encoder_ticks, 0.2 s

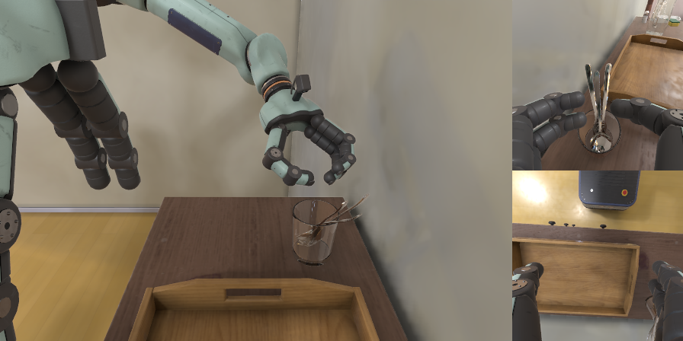R joints -20 29 6 103 -44 70 -69, 528 -65 266, 0 0 -100, 0 100 0, 152, tips 0 -92 177, 15 90 178, -15 90 178. L joints 34 58 32 72 4 52 -21, 782 201 158, 34 -78 -53, -90 -43 5, 31, tips 0 28 159, 15 -25 160, -15 -26 160. Torso joints 542. Camera 664 -271 423, 2 88 -47, 100 -1 1
1817,2373,2117,3221,1550,2850,1261,152,0,-92,177,15,90,178,-15,90,178,2439,2711,2412,2871,2090,2640,1811,31,0,28,159,15,-25,160,-15,-26,160,542

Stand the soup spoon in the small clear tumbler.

1817,2373,2117,3221,1550,2850,1261,152,0,-92,177,15,90,178,-15,90,178,2472,2663,2421,2883,2074,2694,1801,32,0,28,159,15,-26,160,-15,-26,160,542
